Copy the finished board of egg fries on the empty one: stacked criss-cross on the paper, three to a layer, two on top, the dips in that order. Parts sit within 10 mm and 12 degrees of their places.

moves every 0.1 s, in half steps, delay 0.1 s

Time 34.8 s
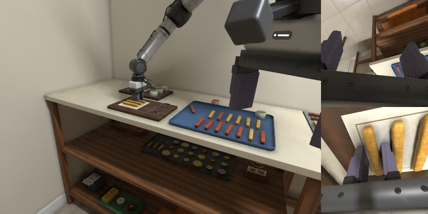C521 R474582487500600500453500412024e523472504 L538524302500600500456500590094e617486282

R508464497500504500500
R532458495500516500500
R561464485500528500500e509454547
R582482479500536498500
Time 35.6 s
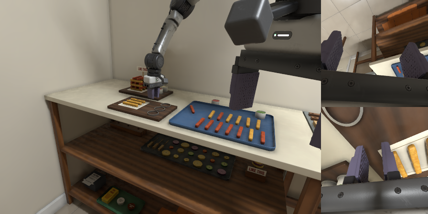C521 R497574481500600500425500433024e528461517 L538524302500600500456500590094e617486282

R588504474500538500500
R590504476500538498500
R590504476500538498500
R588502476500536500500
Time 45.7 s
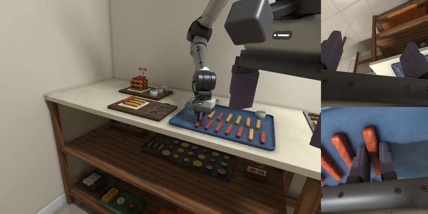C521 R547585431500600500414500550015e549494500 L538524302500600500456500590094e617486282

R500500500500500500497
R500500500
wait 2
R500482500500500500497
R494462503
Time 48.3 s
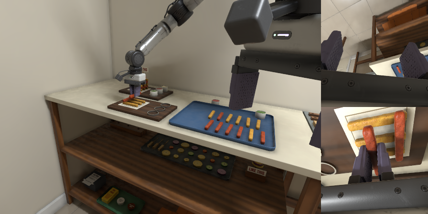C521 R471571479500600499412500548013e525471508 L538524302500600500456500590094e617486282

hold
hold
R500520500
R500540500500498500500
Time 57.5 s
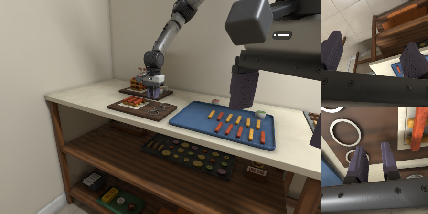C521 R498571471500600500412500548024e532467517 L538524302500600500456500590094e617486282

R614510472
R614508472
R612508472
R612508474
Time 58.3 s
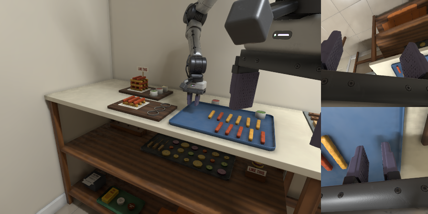C521 R546574460500600500412500547024e547474521 L538524302500600500456500590094e617485282

R584506481
R559504486
R529502493
hold
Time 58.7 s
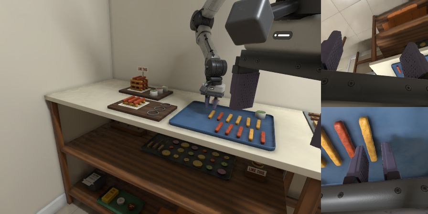C521 R564576455500600500411500546024e555480520 L538524302500600500456500590094e617485282

hold
hold
R500532500
R500558500500498500497
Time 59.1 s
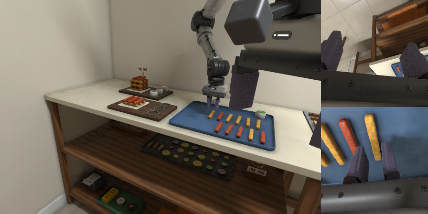C521 R565576455500600500411500546024e556480519 L538524302500600500456500590094e617485282

R500550498
R498524498
R498508502
hold
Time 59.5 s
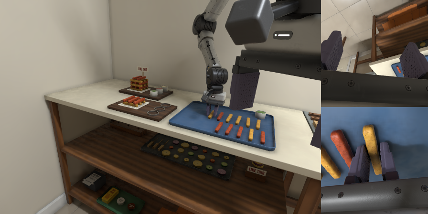C521 R565585455500600500411500545021e558485516 L538524302500600500456500590094e617485282

hold
R500500500500500500497
hold
R500500500500500500497
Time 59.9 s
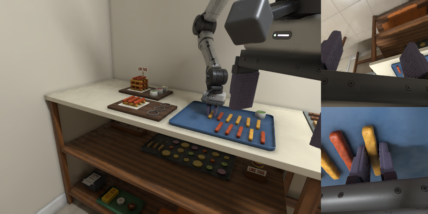C521 R565585455500600500411500545018e558485516 L538524302500600500456500590094e617485282

hold
R500500500500500500497
hold
hold
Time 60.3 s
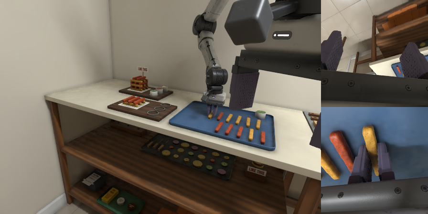C521 R565585455500600500411500545013e558485516 L538524302500600500456500590094e617485282

hold
R500480500500500500497
R494460501500498500500
R468452505500484500500
R441458510500470500500
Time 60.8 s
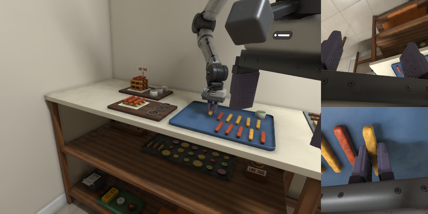C521 R564580455500600500410500544013e557483517 L538524302500600500456500590094e617485282

R419470515500464500500
R413484517500462500500
R411492518500462500500
R409494516500462500500
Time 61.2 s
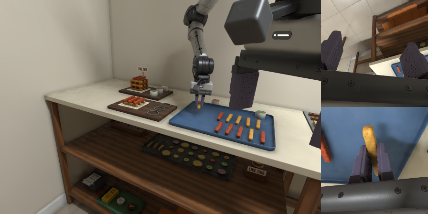C521 R547574458500600500402500518013e546475520 L538524302500600500456500590094e617485282

R409494516500462500500
R409492516500462500500
R411492516500462500500
R409492518500462500500
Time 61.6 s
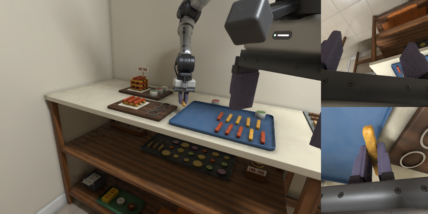C521 R528573461500600500400500490013e537469519 L538524302500600500456500590094e617485282

R409494518500462500500
R411494516500462500500
R411492516500462500500
R411492518500462500500
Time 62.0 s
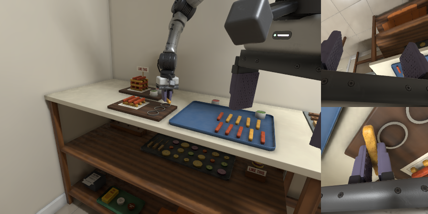C521 R509572465500600500407500463013e530465516 L538524302500600500456500590094e617485282

R409492516500462500500
R411494516500462500500
R411494516500462500500e467494473
R409492516500462500500
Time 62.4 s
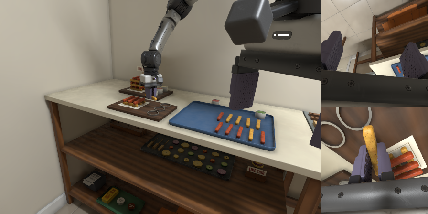C521 R490570469500600500421500439013e524463512 L538524302500600500456500590094e617485282

R409492516500462502500
R415494515500462502500
R429494514500460500500
R447494510500464500500
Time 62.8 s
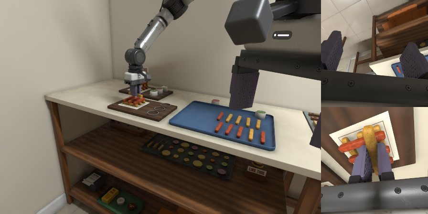C521 R471569472500600500441500420013e518463506 L538524302500600500456500590094e617486282

R472498505500478502500
R492500503
R500500502502498500500
hold
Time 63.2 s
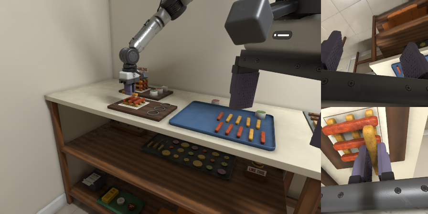C521 R466568473500600500452500412013e516464503 L538524302500600500456500590094e617486282

hold
R502522498
R502540498
R504538498
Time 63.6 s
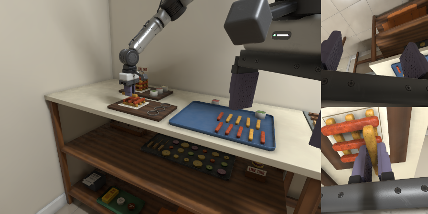C521 R466571473500600500452500412013e516465502 L538524302500600500456500590094e617486282

R500520500500500500511
R498508502
hold
R500500500
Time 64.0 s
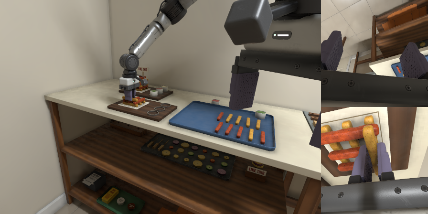C521 R466575473500600500452500412017e516469498 L538524302500600500456500590094e617486282

hold
hold
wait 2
R502480500
R510460497500506500500
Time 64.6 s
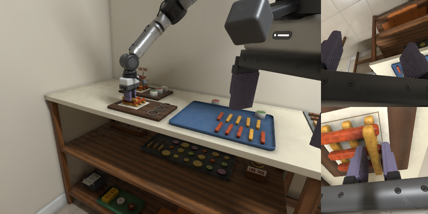C521 R466575473500600500452500412024e516469498 L538524302500600500456500590094e617486282

R539458492500518500500
R574472482500532500500
R600490477500538500500
R606502476498540500500
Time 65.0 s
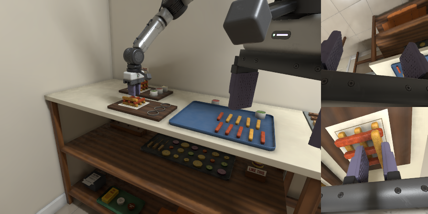C521 R474567471500600501442500419024e518463507 L538524302500600500456500590094e617486282

R606508474498540500500
R606510474500540500500
R606510472500540498500
R606510474500540498500
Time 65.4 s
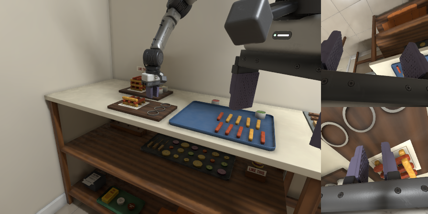C521 R497568465499600500421500439024e524462514 L538524302500600500456500590094e617486282

R606510476500540500500
R606510476500538500500
R606510474500538500500
R606510474500540500500e532528503
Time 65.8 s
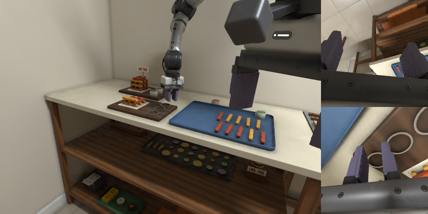C521 R519570460500600500407500464024e531466517 L538524302500600500456500590094e617486282

R606508474500540500500
R606508474500540498500
R606510474500540498500
R606510474500540500500
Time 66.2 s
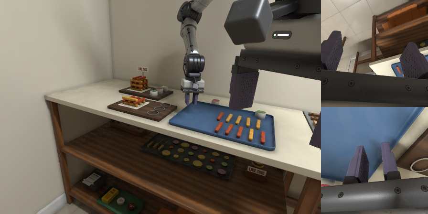C521 R542572455500600500400500492024e539473517 L538524302500600500456500590094e617485282

R606508474500538500500
R606508474500538500500
R604510477500540500500
R598508477500540500500
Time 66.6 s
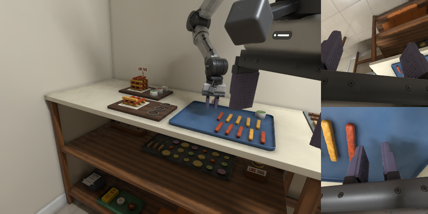C521 R565574450500600500402500520024e552482516 L538524302500600500456500590094e617485282

R580506481500538500500
R557506486500536500500
R529504493500522500500
R508500499500508500500
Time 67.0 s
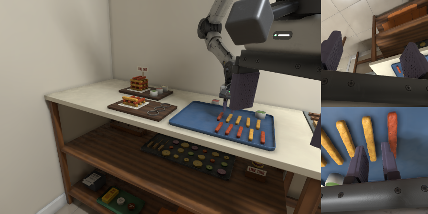C521 R582576445500600500412500547024e566488514 L538524302500600500456500590094e617485282

hold
hold
R500532500
R498558500500500500497e500520478
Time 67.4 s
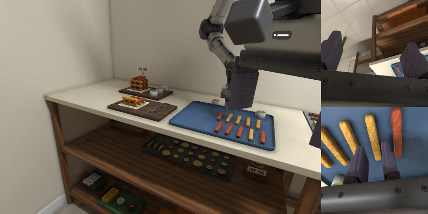C521 R583576445500600500414500551024e567489514 L538524302500600500456500590094e617485282

R498550498
R498526498
hold
R500502500
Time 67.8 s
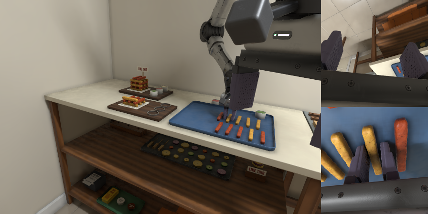C521 R583585445500600500414500551021e567492510 L538524302500600500456500590094e617486282

hold
R500500500500500500497
hold
R500500500500500500497
